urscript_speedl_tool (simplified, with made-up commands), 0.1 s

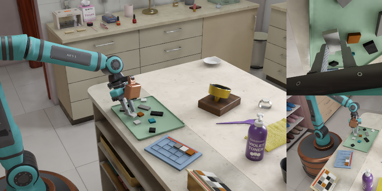R -83 807 1371, 34 91 -26, 61 0 79, 26. Camera 849, -1 47 88, 100 3 0

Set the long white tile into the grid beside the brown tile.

speedl(in_tool([-0.149, -0.064, 0.027, -0.24, 0.03, -0.51]), a=5)
rq_move(213)
